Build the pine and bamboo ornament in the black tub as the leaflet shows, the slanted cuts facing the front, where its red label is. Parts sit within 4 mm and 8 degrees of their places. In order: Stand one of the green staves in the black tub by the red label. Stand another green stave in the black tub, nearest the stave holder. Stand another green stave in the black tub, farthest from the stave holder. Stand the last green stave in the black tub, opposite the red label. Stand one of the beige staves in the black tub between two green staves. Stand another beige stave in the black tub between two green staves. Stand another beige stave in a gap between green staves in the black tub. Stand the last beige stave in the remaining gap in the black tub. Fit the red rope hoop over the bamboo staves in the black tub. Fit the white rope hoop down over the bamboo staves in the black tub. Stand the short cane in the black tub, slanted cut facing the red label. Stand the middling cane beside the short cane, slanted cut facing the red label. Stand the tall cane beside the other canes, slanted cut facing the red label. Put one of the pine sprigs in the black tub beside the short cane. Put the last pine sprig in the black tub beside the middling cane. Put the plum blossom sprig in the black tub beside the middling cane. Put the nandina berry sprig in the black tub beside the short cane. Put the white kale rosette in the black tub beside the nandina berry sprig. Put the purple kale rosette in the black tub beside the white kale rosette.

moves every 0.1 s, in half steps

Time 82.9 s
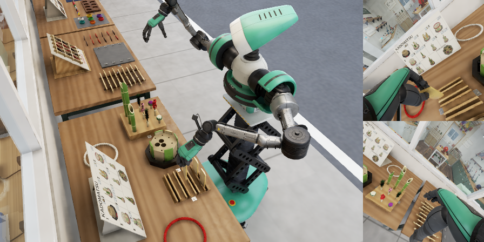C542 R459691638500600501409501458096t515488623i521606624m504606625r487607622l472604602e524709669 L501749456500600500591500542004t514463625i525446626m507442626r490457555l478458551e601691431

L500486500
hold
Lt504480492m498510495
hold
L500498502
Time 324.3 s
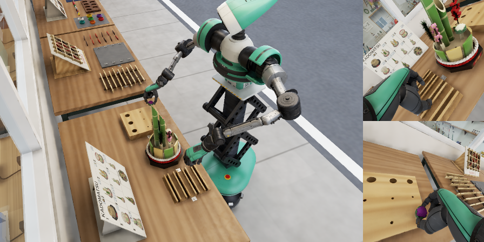C542 R449784607496598480402500519018t515525624i516571625m506544572r490540563l479539557e500738694 L511776477499600500600501506025t515480624i515425626m507457574r490460566l479461559e612695489

Rm500500497r500500497
Rm500500497r500500497l500500498
Rm500500497r500500497l500500498
hold
R500496500m500500497r500501497l500501498
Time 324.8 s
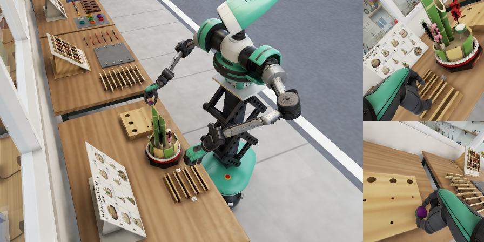C542 R449784607496598480402500519018t515525624i515571625m506544567r490540559l479540553e500738694 L511776477499600500600501506025t515480624i515425626m507457574r490460566l479461559e612695489

R500480500
R500460500m500500497
R502442500m500501498r499501499l500501499e484484502
R502436500e482482502
R500446502
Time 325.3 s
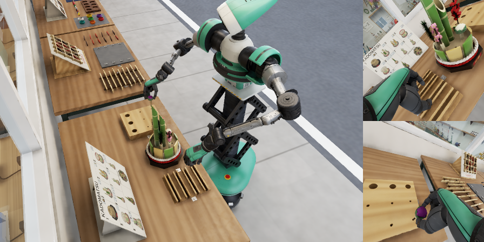C542 R449774607496598480402500519018t515525624i515571625m506545563r490542557l478541551e498735695 L511776477499600500600501506025t515480624i515425626m507457574r490460566l479461559e612695489

R500464500r500502499
R500482500
hold
hold
hold
R502482498
